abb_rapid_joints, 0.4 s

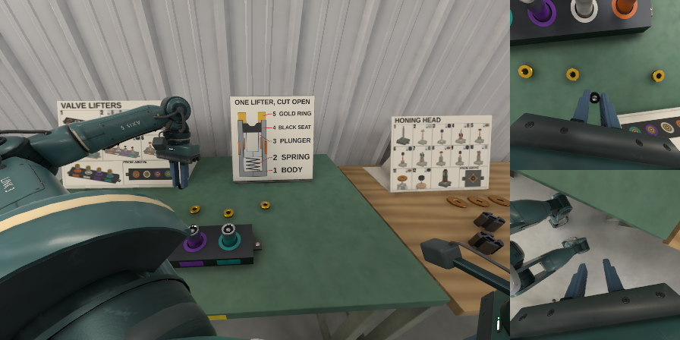R joints 96 37 -82 133 -78 95 17, 289 -100 66, 0 1 -100, 99 -17 0, 30. L joints 76 103 -67 109 -76 111 -146, 249 498 75, -24 -10 -97, -42 91 1, 19. Torso joints 286. Base. Head 42 33. Camera 96 60 384, 62 56 -55, 67 -74 0
T_ROB_R: MoveAbsJ [96.1,37.0,-81.6,133.5,-78.3,94.8,17.1], vmax, fine, tool0;
T_ROB_R: g_MoveTo 29.9;
T_ROB_L: MoveAbsJ [76.4,103.0,-67.0,109.0,-75.9,111.0,-146.0], vmax, fine, tool0;
T_ROB_L: g_MoveTo 18.6;
Set_torso [286.2];
Set_base [0.0,0.0,0.0];
Set_head [41.9,33.0];

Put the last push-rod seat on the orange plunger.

T_ROB_R: MoveAbsJ [96.2,37.1,-81.6,133.5,-78.2,94.9,17.1], vmax, fine, tool0;
T_ROB_L: MoveAbsJ [67.4,123.5,-60.1,124.8,-66.1,104.9,-149.3], vmax, fine, tool0;
T_ROB_L: g_MoveTo 0.0;
Set_base [-0.1,-0.1,0.0];
